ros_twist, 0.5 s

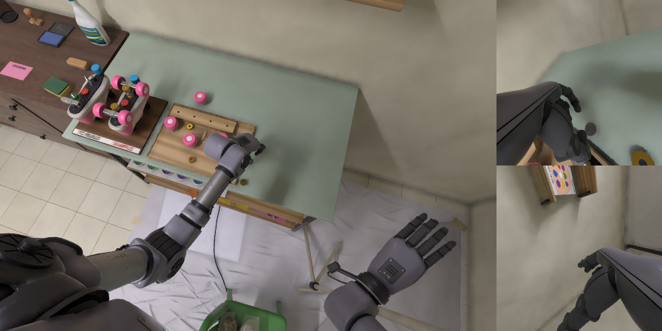R 444 -255 299, 75 -49 -44, 58 16 80, 96, tips 15 -12 123, 26 105 124, 5 106 125, -16 106 122, -40 102 103. L 510 218 36, 0 -1 -100, -96 29 0, 19, tips 15 -23 108, 23 -70 110, 5 -43 74, -11 -40 66, -27 -38 59. Base. Head 33 69. Camera 207 30 869, 30 20 -93, 54 -84 0

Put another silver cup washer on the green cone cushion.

right_twist: {linear: {x: 0.000, y: 0.000, z: 0.000}, angular: {x: 0.00, y: 0.00, z: 0.00}}
right_gripper: {position: 0.096}
right_thumb: {thumb_x: 0.000, thumb_y: 0.000, thumb_z: 0.000}
right_index: {index_x: 0.000, index_y: 0.000, index_z: 0.000}
right_middle: {middle_x: 0.000, middle_y: 0.000, middle_z: 0.000}
right_ring: {ring_x: 0.000, ring_y: 0.000, ring_z: 0.000}
right_little: {little_x: 0.000, little_y: 0.000, little_z: 0.000}
left_twist: {linear: {x: 0.001, y: 0.004, z: -0.017}, angular: {x: 0.00, y: 0.00, z: 0.51}}
left_gripper: {position: 0.020}
left_thumb: {thumb_x: 0.000, thumb_y: 0.000, thumb_z: 0.000}
left_index: {index_x: 0.000, index_y: 0.000, index_z: 0.000}
left_middle: {middle_x: 0.000, middle_y: 0.000, middle_z: 0.000}
left_ring: {ring_x: 0.000, ring_y: 0.000, ring_z: 0.000}
left_little: {little_x: 0.000, little_y: 0.000, little_z: 0.000}
cmd_vel: {linear: {x: 0.000, y: 0.000}, angular: {z: 0.000}}
head: {pan: 0.00, tilt: 0.00}
